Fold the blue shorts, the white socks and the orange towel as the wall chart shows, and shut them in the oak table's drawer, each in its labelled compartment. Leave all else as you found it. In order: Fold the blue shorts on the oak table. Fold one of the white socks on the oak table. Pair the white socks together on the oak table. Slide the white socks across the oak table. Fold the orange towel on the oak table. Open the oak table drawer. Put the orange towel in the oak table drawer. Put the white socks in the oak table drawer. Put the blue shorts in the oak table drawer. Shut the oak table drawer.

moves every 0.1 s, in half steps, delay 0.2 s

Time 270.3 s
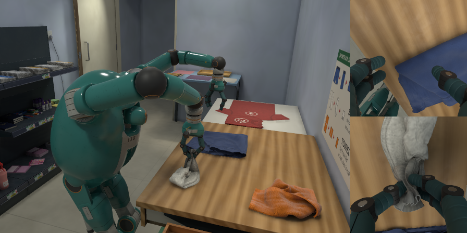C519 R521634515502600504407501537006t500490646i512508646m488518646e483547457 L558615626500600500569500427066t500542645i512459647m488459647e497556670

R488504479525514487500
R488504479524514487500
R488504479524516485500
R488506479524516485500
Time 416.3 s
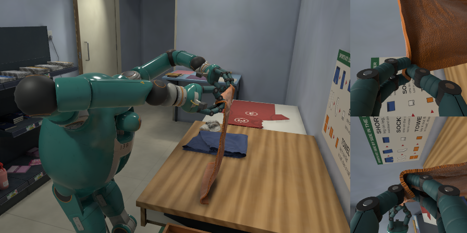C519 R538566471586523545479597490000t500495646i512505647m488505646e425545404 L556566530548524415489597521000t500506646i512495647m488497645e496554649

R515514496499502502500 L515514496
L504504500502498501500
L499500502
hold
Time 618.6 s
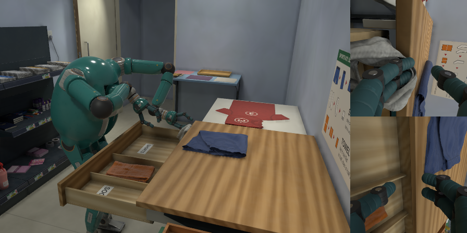C519 R476631598568571480568430480037t500473645i512526647m488526647e425593536 L523655654592528472527404492025t500541646i512500647m488498647e489582716

Lt500495500
Lt500495500
Lt500494500
Lt500494500
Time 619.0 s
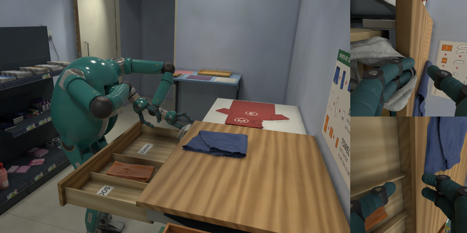C519 R476631598568571480568430480037t500473645i512526647m488526647e425593536 L523655654592528472527404492019t500535646i512500647m488497647e489582716

Lt500494500
Lt500494500
Lt500494500
Lt500494500
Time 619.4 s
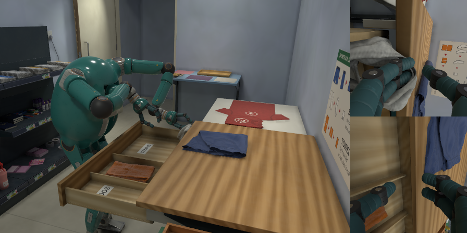C519 R476631598568571480568430480037t500473645i512526647m488526647e425593536 L523655654592528472527404492013t500528646i512500647m488497647e489582716

Lt500494500
Lt500494500
Lt500494500
Lt500494500
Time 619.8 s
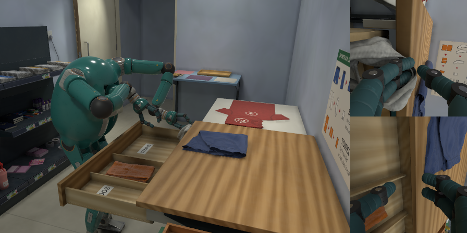C519 R476631598568571480568430480037t500473645i512526647m488526647e425593536 L523655654592528472527404492005t500521646i512500647m488497647e489582716

Lt500494500
Lt500494500
Lt500493500
Lt500493499
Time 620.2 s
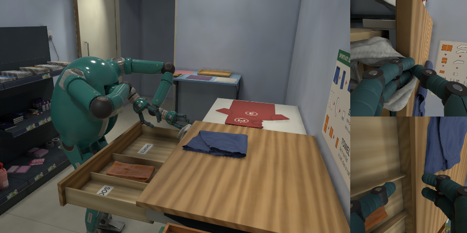C519 R476631598568571480568430480037t500473645i512526647m488526647e425593536 L523655654592528472527404492000t500513646i512500647m488497647e489582716

Lt500492499
L504500500t500494499
Lt500494497i500503498m500505498
Lt500490495i500505497m500509496
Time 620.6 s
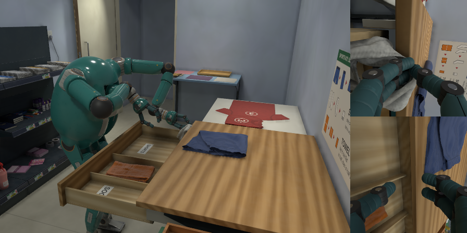C519 R476631598568571480568430480037t500473645i512526647m488526647e425593536 L523655654592528472527404492000t500509647i512500647m488496648e489581716

Lt500488494i500507496m500511495
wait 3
R501510512501490494500t500497500i500503500m500503500
R504520526501478487500t500489500i500511500m500511500e478552495
R503520532501474487500t500481500i500519500m500519500e461618509
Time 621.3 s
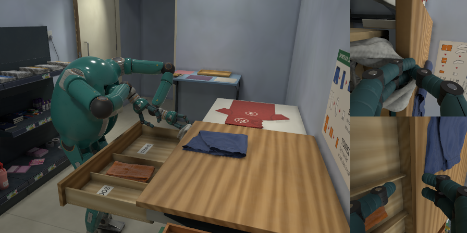C519 R477631598568571481568429480037t500473645i512527647m488526647e425593536 L523655654592528472527404492000t500508646i512501646m488496647e489582716

R502514521501482492500t500482500i500518500m500518500e441664528
R501510512501486492500e434654540
R502514510500486491500e431624541
R503520517501482487500e430596534
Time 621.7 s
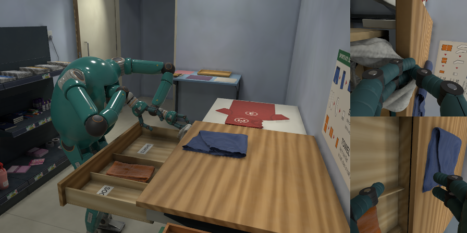C519 R477634604575566493565425489073t500454645i512545647m488544647e417614538 L523655654592528472527404492000t500508646i512501646m488496647e490582716

R503522523502476486500e435556512
R503524528502474486500e446522489
R503522528502472486500
R503524528502472486500
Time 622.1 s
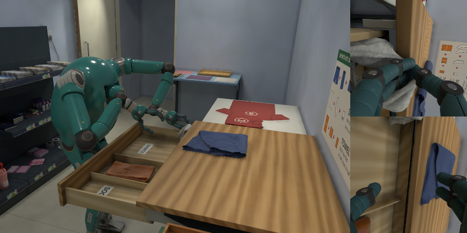C519 R477638608580559505560420498079t500451645i512548647m488547647e403635544 L523655654592528472527404492000t500508646i512501646m488496647e490582716

R502526529502472486500
R502526529502472486500
R503524528502472486500
R505524528502472486500
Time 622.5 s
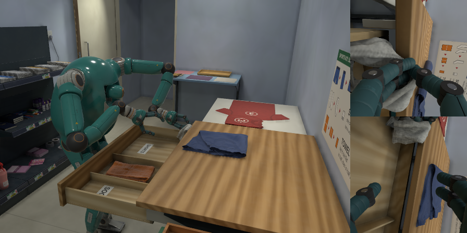C519 R478643614583552520551414508079t500451645i512548647m488547647e394635540 L523655654592528472527404492000t500508646i512501646m488496647e490582716

R505524528502472486500
R506524527504472486500
R505522524503474488500
R502514514501484492500
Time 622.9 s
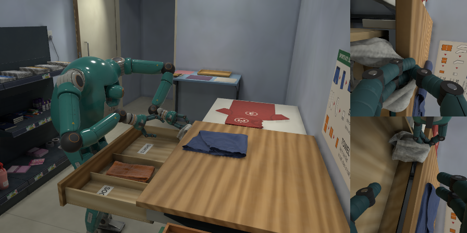C519 R479648621582541540538409517079t500451645i512548647m488547647e389634538 L523655654592528472527404492000t500508646i512501646m488496647e490582716

hold
hold
hold
hold
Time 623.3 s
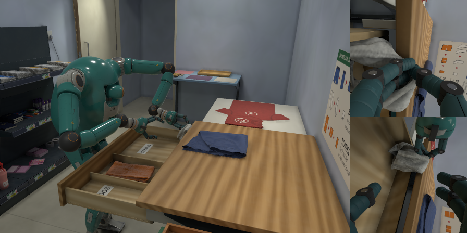C519 R479651624579537549532407519079t500451645i512548647m488547647e387633536 L523655654592528472527404492000t500508646i512501646m488496647e490582716

R503492493500502500500 Lt500486494i500507497m500512495
R506484483501504498500 Lt500479488i500513493m500518491
R505480478501506498500 Lt500474484i500517490m500523488
R505482478 Lt500474484i500517490
R505482478501504498500 L500498500
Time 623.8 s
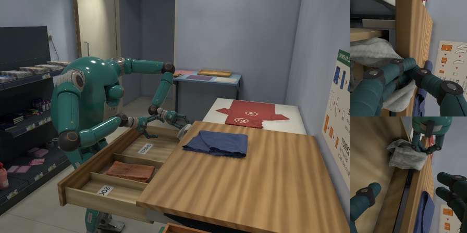C519 R480649622580536547531407519079t500451645i512548647m488547647e387632536 L523655654592528472527404492000t500507646i512502645m488496647e490582716

R505482478502506496500 L497498501
R505482478 L493498501
R505482478501504498500 L490496502
R505482480501506498500e499484488 L490496502
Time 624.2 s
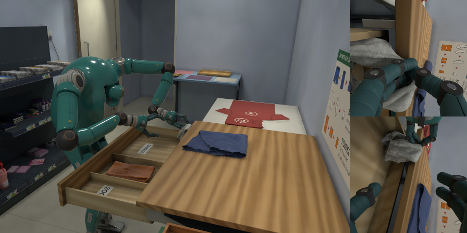C519 R481645617583535544531406517079t500451645i512548647m488547647e386630534 L523655655592528472527404492000t500507646i512504645m488496647e490582716

R505482480501506498500e498486490 L493498501
R507480479501504498500 L493498501
R505482478503504499500 L490498502
R505482478502504496500 L490498502
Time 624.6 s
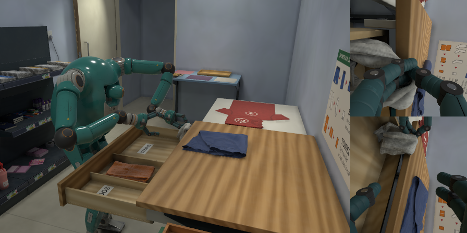C519 R482641613584534542530406515079t500451645i512548647m488547647e385627531 L521654655592528473526404492000t500507646i512504645m488496647e489581716

R505482480502506496500 L490496502
R505482480 L491486500500502500500
R505482480501504498500 L493476497498504499500
R504488486 L493470497498506499500
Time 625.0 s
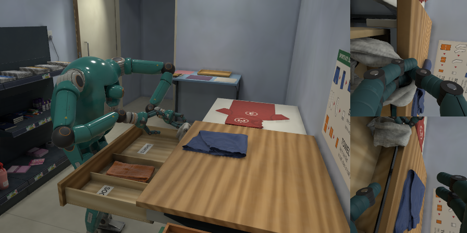C519 R483637608587531539529405513079t500451645i512548647m488547647e384625530 L519654655592528472527404492000t500507646i512504645m488496647e489582716

R502498496500502500500 L491472496500506500500
L493472497501504498500
R500500500 L493472497501504498500e499474502
L493472497498506499500e498472504
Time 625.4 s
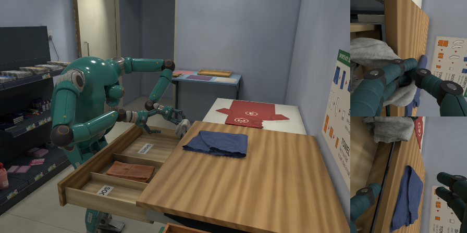C519 R484635606587531538528405512079t500451645i512548647m488547647e383623528 L517648655591527469526404492000t500507646i512504645m488496647e489577718

L493470497498506499500
L492472499500504500500
L493470497500504500500
L493472497501506498500
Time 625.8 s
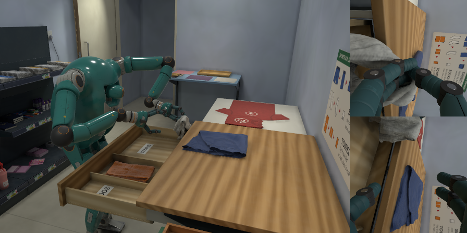C519 R484635606587531538529405512079t500451645i512548647m488547647e383623528 L515641654590526465525404491000t500507646i512504645m488496647e489572719

L493472497499506497500
L493472497498504499500
L491470496500504500500
L493470497500506500500
